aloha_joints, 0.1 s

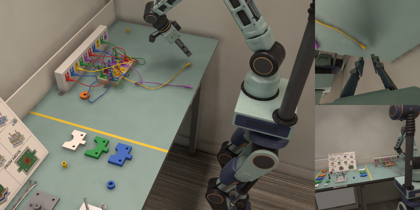R joints 11 33 3 102 -30 73 -34, 397 -184 1016, -44 -40 -81, 67 -74 0, 29. Torso joints 405. Base. Camera 26 1138 1928, 27 -69 -68, -93 -36 0
[0.184, 0.574, 0.048, 1.782, -0.522, 1.275, -0.592, 0.21, 0.405, 0.000, 0.000, 0.000]

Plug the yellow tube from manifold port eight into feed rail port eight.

[0.129, 0.493, 0.082, 1.951, -0.660, 1.139, -0.656, 0.35, 0.405, 0.000, 0.000, 0.000]
